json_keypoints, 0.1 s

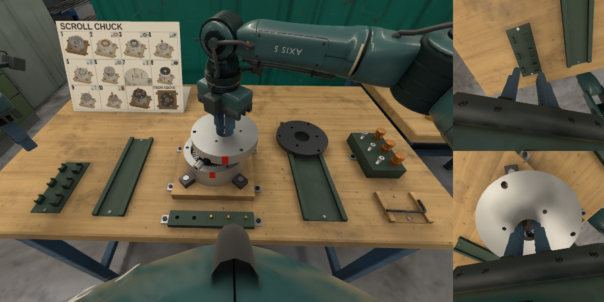R 473 17 1007, -1 -1 -100, -63 -78 1, 17. L 410 443 1027, 1 0 -100, -49 -87 -1, 29. Base. Head 2 47. Camera 111 2 1331, 68 2 -73, 3 -100 0
{"right": {"points": [474.5, 17.7, 1126.7, 484.7, 31.2, 1006.4, 461.3, 2.1, 1007.0]}, "left": {"points": [408.7, 442.9, 1146.9, 398.1, 422.1, 1026.8, 422.1, 464.5, 1027.2]}, "base": [0.0, 0.0, 0.000], "head": [0.028, 0.820]}

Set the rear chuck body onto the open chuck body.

{"right": {"points": [478.7, 41.8, 1125.7, 499.4, 65.4, 1005.4, 457.1, 16.3, 1006.0]}, "left": {"points": [407.3, 443.1, 1147.4, 396.9, 422.1, 1027.2, 420.8, 464.6, 1027.6]}}
